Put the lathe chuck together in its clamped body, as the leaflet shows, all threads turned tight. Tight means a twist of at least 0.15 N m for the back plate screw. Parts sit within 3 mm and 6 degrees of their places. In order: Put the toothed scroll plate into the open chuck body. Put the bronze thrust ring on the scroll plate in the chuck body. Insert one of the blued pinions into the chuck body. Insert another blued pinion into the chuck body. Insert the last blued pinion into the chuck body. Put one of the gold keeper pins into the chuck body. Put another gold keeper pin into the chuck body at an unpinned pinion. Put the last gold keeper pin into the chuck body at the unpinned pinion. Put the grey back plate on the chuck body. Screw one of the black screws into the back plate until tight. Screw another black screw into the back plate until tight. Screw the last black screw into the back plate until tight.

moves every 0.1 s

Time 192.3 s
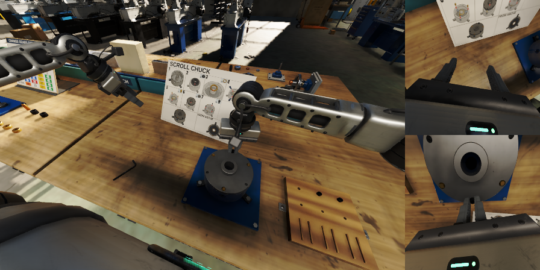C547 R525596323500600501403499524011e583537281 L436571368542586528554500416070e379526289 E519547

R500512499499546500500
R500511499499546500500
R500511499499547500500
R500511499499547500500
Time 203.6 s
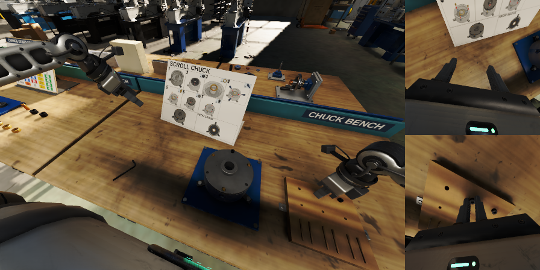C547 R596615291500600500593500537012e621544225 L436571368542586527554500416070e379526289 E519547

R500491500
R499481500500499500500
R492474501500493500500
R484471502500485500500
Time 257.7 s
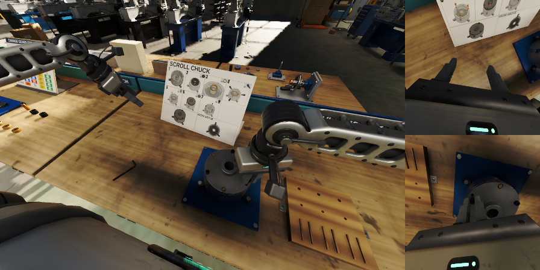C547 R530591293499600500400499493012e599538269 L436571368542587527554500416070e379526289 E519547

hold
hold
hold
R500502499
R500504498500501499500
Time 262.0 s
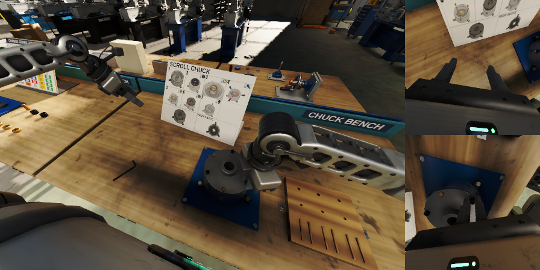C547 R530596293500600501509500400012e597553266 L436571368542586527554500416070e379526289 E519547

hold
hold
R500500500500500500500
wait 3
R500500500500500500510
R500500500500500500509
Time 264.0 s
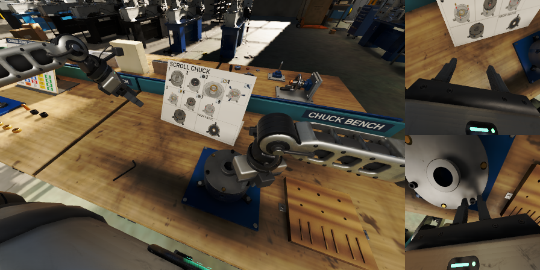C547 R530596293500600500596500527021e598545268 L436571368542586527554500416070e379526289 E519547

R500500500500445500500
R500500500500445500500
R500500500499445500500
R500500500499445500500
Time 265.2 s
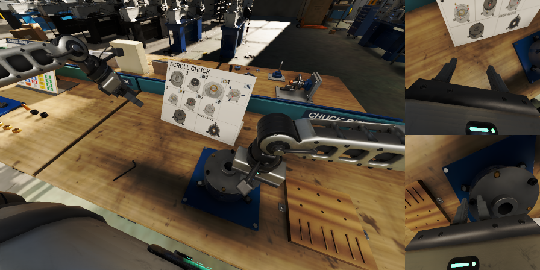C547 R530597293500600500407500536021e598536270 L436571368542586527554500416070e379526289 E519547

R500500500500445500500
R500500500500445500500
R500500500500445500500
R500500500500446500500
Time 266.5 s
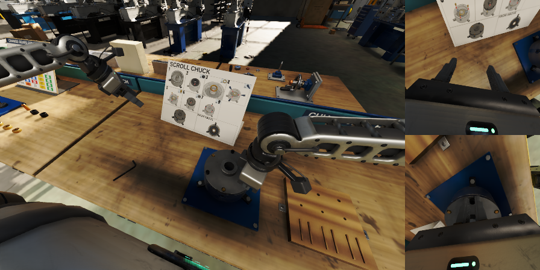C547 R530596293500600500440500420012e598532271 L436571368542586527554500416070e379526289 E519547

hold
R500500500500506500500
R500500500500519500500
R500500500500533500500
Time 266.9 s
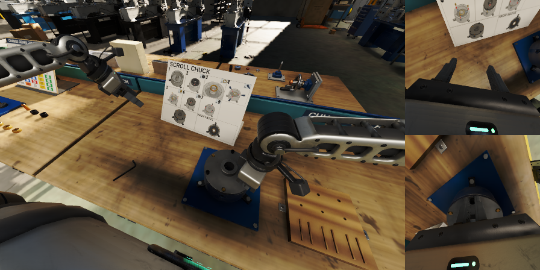C547 R530596293500600500430500429012e598532270 L436571368542586527554500416070e379526289 E519547

R500500500500545500500
R500500500500552500500e500501500
R500500500500555500500
R500500500500555500500
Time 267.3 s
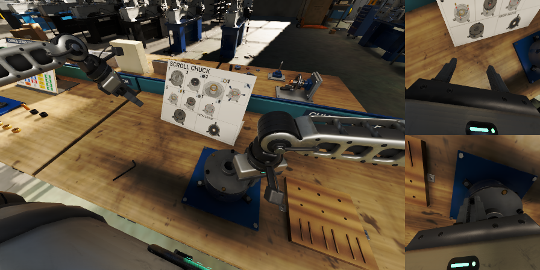C547 R530596293500600500400500496012e598533270 L436571368542586527554500416070e379526289 E519547

R500500500500555500500
R500500500500555500500
R500500500500555500500
R500499500500555500500
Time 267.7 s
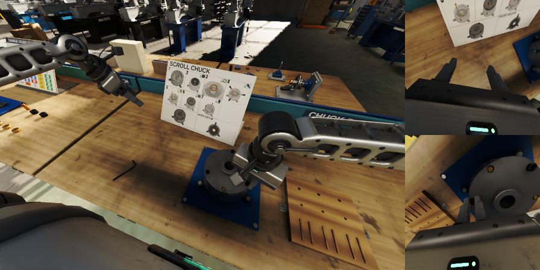C547 R530596293500600500430500571012e599536270 L436571368542586527554500416070e379526289 E519547

R500499500500555500500
R500499500500555500500
R500499500500555500500
R500499500500555500500
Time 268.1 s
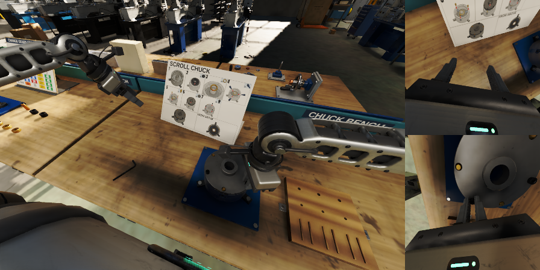C547 R530596293500600500506500600012e599539269 L436571368542586527554500416070e379526289 E519547

R500499500500555500500
R500499500500555499500
R500499500500555499500
R500499500500555500500e500503499
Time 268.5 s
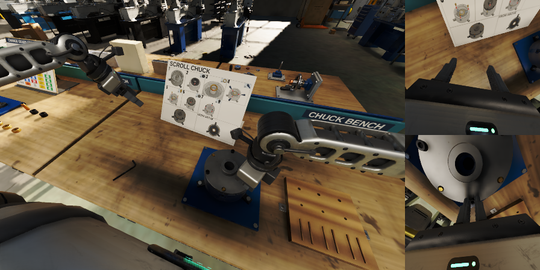C547 R530596293501600500578500562012e598542269 L436571368542586527554500416070e379526289 E519547

R500499500500555500500
R500499500500555500500
R500499500500555500500
R500499500500555500500
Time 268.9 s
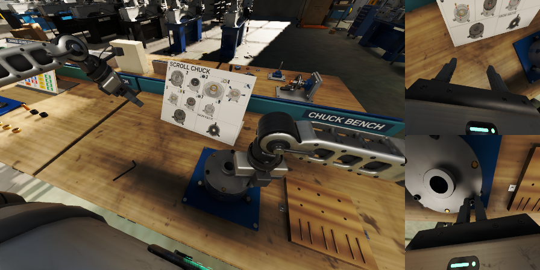C547 R530596293500600500599500484012e598545268 L436571368542586527554500416070e379526289 E519547

R500499500500555500500
R500499500500555500500
R500499500500555500500
R500499500500552500500
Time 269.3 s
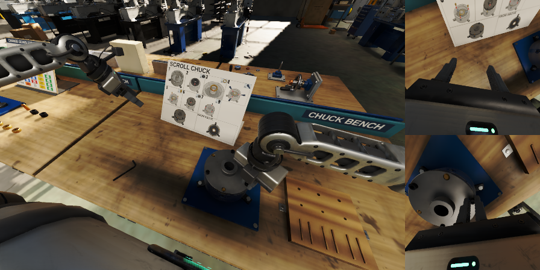C547 R530596293500600500554500416012e597550267 L436571368542586527554500416070e379526289 E519547

R500499500500544500500
R500499500500532500500
R500499500500516500500
R500499500500505500500
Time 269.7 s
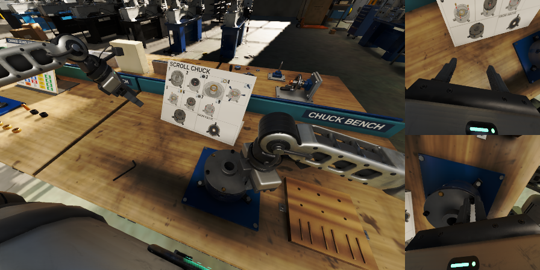C547 R530596293500600500509500400012e597552266 L436571368542586527554500416070e379526289 E519547

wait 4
R500498500
hold
hold
R500498500500500500510
hold
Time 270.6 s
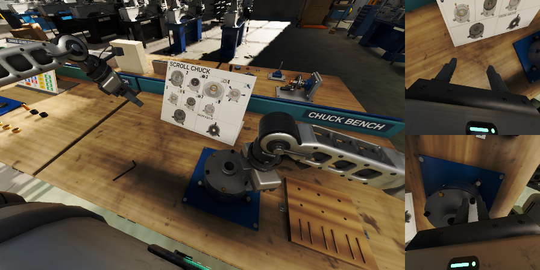C547 R530596293500600500508500400022e597552266 L436571368542586527554500416070e379526289 E519547

hold
hold
R500500499500491499500
R500500499500470500500
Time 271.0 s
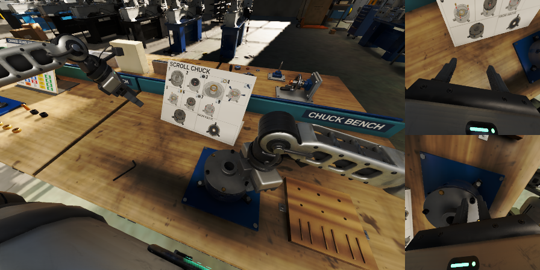C547 R530596293500600500520500402022e597552267 L436571368542586527554500416070e379526289 E519547

R499500500500452500500
R500500500500446500500e502487503
R500500500500446500500
R500500500500446500500
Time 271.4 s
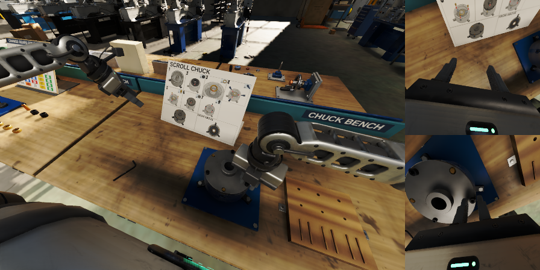C547 R530596293500600500584500446022e598547268 L436571368542586527554500416070e379526289 E519547

R500500500500445500500
R500500500500445500500
R500500500500445500500
R500500500500445500500
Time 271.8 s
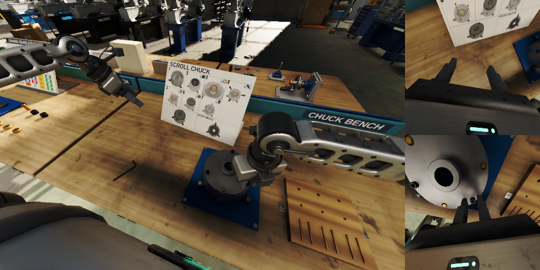C547 R530596293500600500596500527022e598544268 L436571368542586527554500416070e379526289 E519547

R500500500500445500500
R500500500500445500500
R500500500500445500500
R500500500499445500500
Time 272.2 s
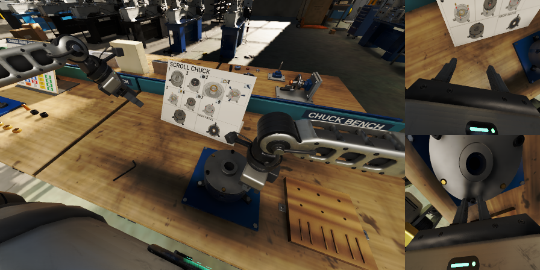C547 R530596293500600500545500589022e598541269 L436571368542586527554500416070e379526289 E519547

R500500500499445500500
R500500500500446501500
R500500500500446501500
R500500500500445500500
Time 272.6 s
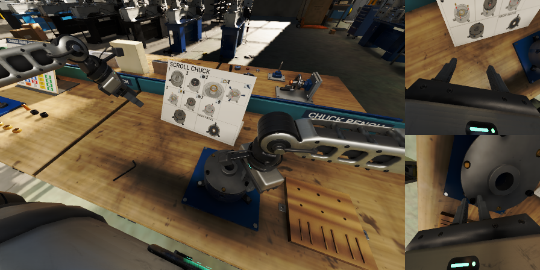C547 R530596293500600500464500593022e599538269 L436571368542586527554500416070e379526289 E519547

R500500500500445500500
R500500500500445500500
R501500500500445500500
R500500500500445500500
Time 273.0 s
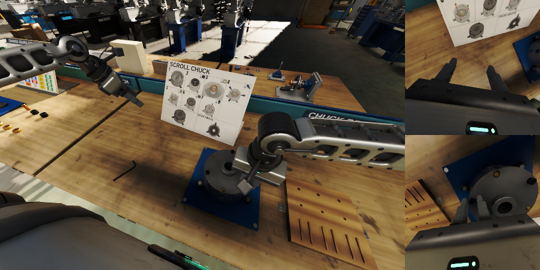C547 R530596293500600500407500536022e598536270 L436571368542586527554500416070e379526289 E519547

R500500500500445500500
R500500500500445500500e501491501
R500499500500445500500
R499499500500445500500
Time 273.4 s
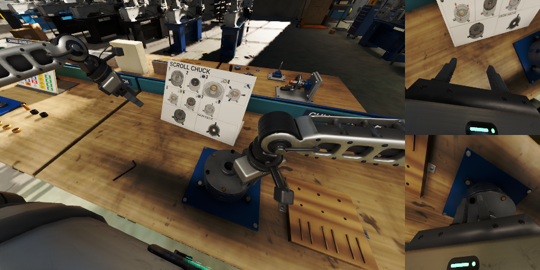C547 R530596293500600500411500455022e598532270 L436571368542586527554500416070e379526289 E519547

R500500500500451500500
R500500500500466500500
R500500500500481500500
R500500500500492500500
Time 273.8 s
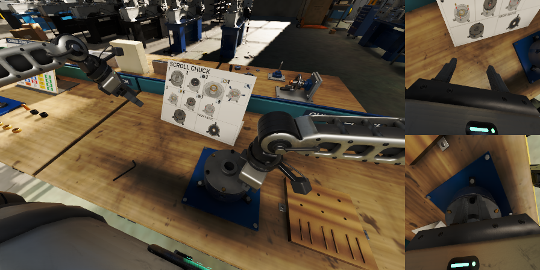C547 R530596293500600500439500421022e598531271 L436571368542586527554500416070e379526289 E519547

R500500500
hold
R500500500500500500478
hold
hold
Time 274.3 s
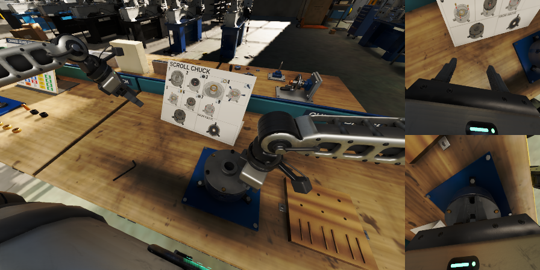C547 R530596293500600500440500420012e598531271 L436571368542586527554500416070e379526289 E519547

hold
R500500500500506500500
R500500500500520500500
R500500499500534500500
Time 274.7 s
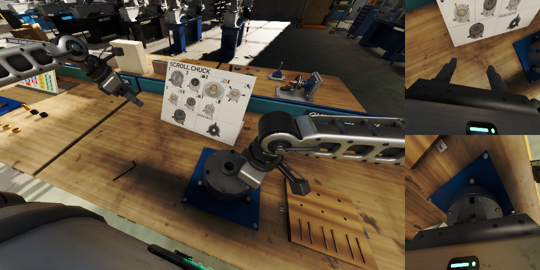C547 R530596293500600500429500429011e598532271 L436571368542586527554500416070e379526289 E519547

R500500499500545500500
R500500499500552500500
R500500500500554500500
R500500500500555500500
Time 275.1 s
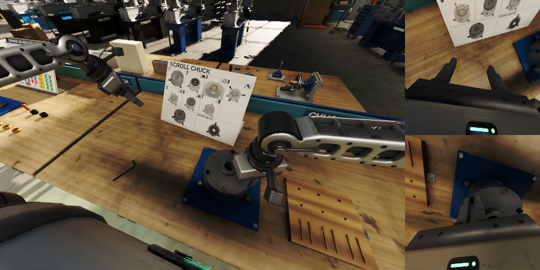C547 R530596293501600500400501496011e598534270 L436571368542586527554500416070e379526289 E519547

R500500499500555500500e501503499
R500500499500555500500
R500500499500555500500
R500500500500555500500
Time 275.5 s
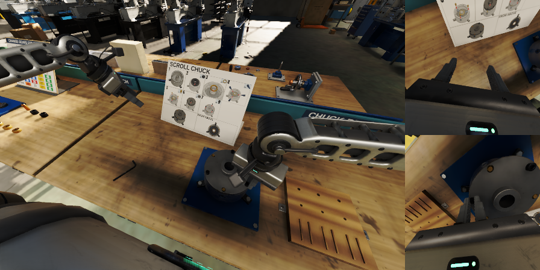C547 R530596293501600500430500572011e598536270 L436571368542586527554500416070e379526289 E519547

R500500500500555500500
R500500500500555500500
R500500500500555500500
R500500500500555500500e501503499
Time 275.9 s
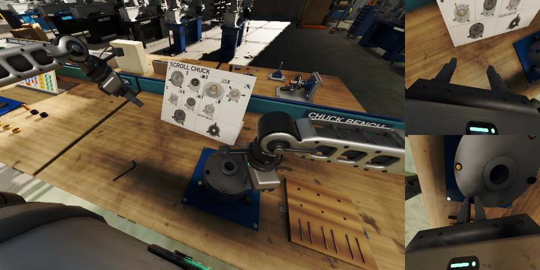C547 R530596293500600500506500600011e598540269 L436571368542586527554500416070e379526289 E519547

R500500500500555500500
R500500500500555500500
R500500500500555500500
R500500500500555500500
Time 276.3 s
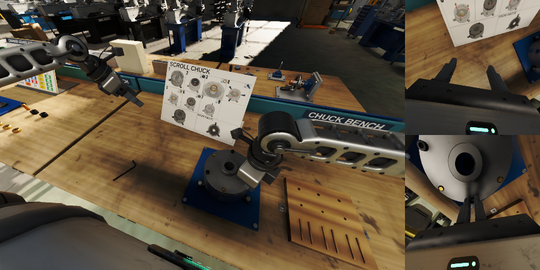C547 R530596293500600500578500562011e598542269 L436571368542586527554500416070e379526289 E519547

R500500500500555500500
R500500500500555500500
R500500500500555500500
R500500500500555499500
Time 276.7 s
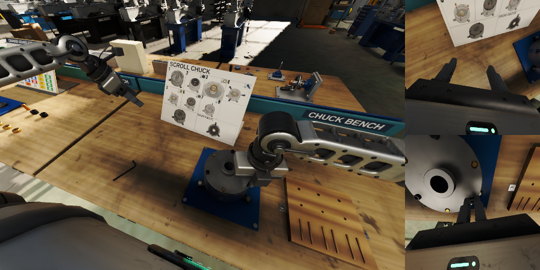C547 R530596293500600500599500484011e598546268 L436571368542586527554500416070e379526289 E519547

R500500500500555499500
R500500500500555500500e498506499
R500499500500555500500
R500499500500552500500
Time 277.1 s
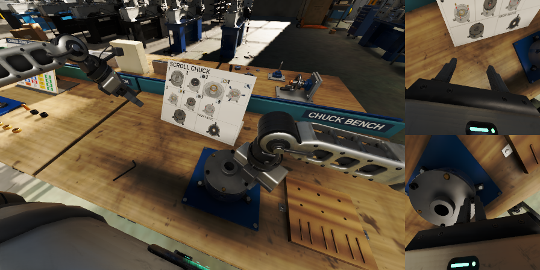C547 R530596293500600500554500416011e597549267 L436571368542586527554500416070e379526289 E519547

R500499500500544500500
R500499500500532500500
R500499500500516500500
hold
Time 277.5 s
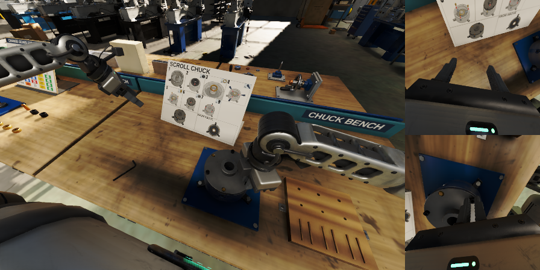C547 R530596293500600500509500400011e597551267 L436571368542586527554500416070e379526289 E519547

hold
R500499500500500500510
hold
R500500499500499500500
